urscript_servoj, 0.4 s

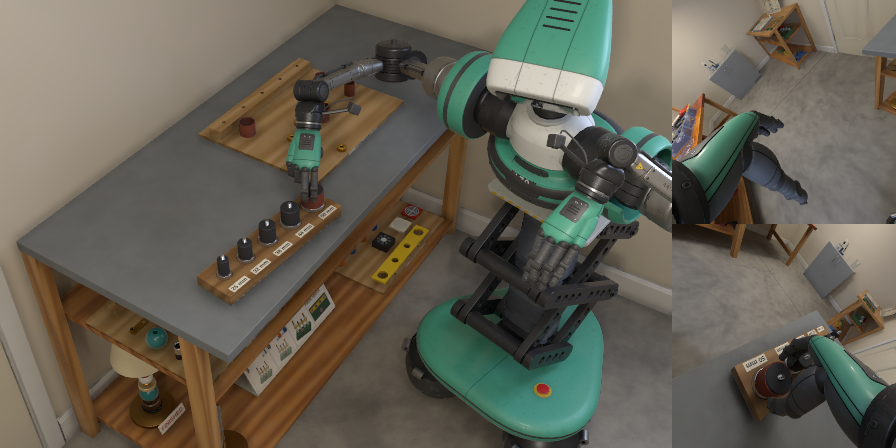R joints -32 69 58 120 98 -71 -28, 428 -385 86, 0 -1 -100, 77 64 -1, 60, tips 15 9 124, 25 84 125, 6 84 125, -10 42 58, -22 41 52. L joints 129 75 -69 125 91 -98 50, 441 250 308, 0 0 -100, -100 0 0, 96, tips 15 12 123, 21 -106 124, 4 -106 125, -13 -107 122, -28 -104 102. Torso joints 133. Base. Camera 1440 750 1337, -52 -54 -67, -73 69 1
servoj([-0.5638, 1.2069, 1.0106, 2.1029, 1.7144, -1.2306, -0.4912]) # right
rq_move(96) # right
set_thumb([0.015, 0.009, 0.124]) # right
set_index([0.025, 0.084, 0.125]) # right
set_middle([0.006, 0.084, 0.125]) # right
set_ring([-0.010, 0.042, 0.058]) # right
set_little([-0.022, 0.041, 0.052]) # right
servoj([2.2481, 1.3004, -1.1986, 2.1878, 1.5935, -1.7164, 0.8772]) # left
rq_move(0) # left
set_thumb([0.015, 0.012, 0.123]) # left
set_index([0.021, -0.106, 0.124]) # left
set_middle([0.004, -0.106, 0.125]) # left
set_ring([-0.013, -0.107, 0.122]) # left
set_little([-0.028, -0.104, 0.102]) # left
set_torso([0.133])
set_base([0.000, 0.000, 0.0000])

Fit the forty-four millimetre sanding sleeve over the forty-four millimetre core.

servoj([-0.5632, 1.0711, 1.2091, 2.1103, 1.7501, -1.4367, -0.5117]) # right
rq_move(85) # right
set_thumb([0.015, 0.007, 0.124]) # right
set_index([0.023, 0.086, 0.125]) # right
set_middle([0.006, 0.087, 0.125]) # right
set_ring([-0.010, 0.041, 0.063]) # right
set_little([-0.022, 0.040, 0.057]) # right
servoj([2.2509, 1.2981, -1.1968, 2.1860, 1.5948, -1.7194, 0.8776]) # left
set_torso([0.132])
set_base([0.000, 0.000, 0.0002])
